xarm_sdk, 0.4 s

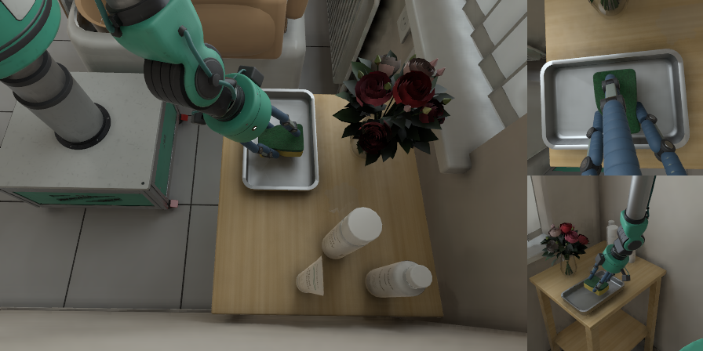R 686 -268 55, 47 17 -87, 58 -80 16, 57. Camera 646 -593 655, 1 37 -93, 100 1 2
arm.set_servo_cartesian([685.7, -268.3, 55.5, 169.7, -28.0, 40.8])
arm.set_gripper_position(380)

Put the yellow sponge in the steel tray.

arm.set_servo_cartesian([684.9, -267.8, 35.2, 169.9, -28.3, 40.7])
arm.set_gripper_position(374)
